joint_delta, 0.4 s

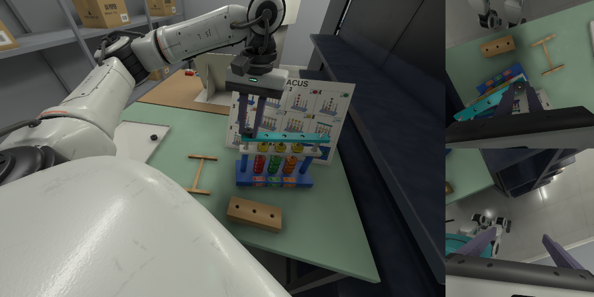R joints -16 100 59 129 -53 115 -127, 251 -340 287, 0 0 -100, 0 -100 0, 128. L joints 99 55 -80 104 -80 106 -107, 437 272 207, 0 0 -100, -38 93 0, 28. Torso joints 340. Base. Head 46 44. Camera 127 59 492, 50 52 -69, 72 -70 0

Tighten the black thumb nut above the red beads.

L500500500502500500498512 B500500500
